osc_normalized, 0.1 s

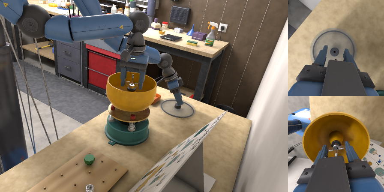R 518 175 223, 0 0 -100, 93 37 0, 58. L 614 502 56, 44 23 -87, 47 -88 0, 54. Camera 904 -464 572, -40 79 -47, 85 51 12

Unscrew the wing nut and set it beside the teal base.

[-0.002, 0.002, -0.001, 0.000, 0.000, -0.335, -0.23, 0.000, 0.000, 0.000, 0.000, 0.000, 0.000, -0.15]
